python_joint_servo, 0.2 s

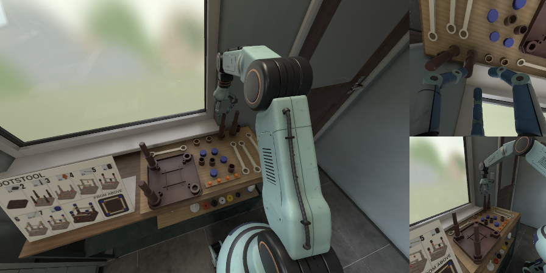R joints 7 37 67 0 72 -81, 597 -78 264, -2 0 -100, 29 96 -1, 45, tips 0 -30 147, 27 15 146, -26 15 147. Torso joints 313. Base. Camera 44 187 743, 63 -19 -75, -29 -96 0
arm.servo_j([0.130, 0.648, 1.177, 0.008, 1.248, -1.407])
arm.gripper.move(0.045)
arm.move_thumb(0.000, -0.030, 0.147)
arm.move_index(0.027, 0.015, 0.146)
arm.move_middle(-0.026, 0.015, 0.147)
torso.move(0.313)
base.move(0.000, 0.000, 0.000)

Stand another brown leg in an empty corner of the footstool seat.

arm.servo_j([0.160, 0.693, 1.112, 0.009, 1.260, -1.385])
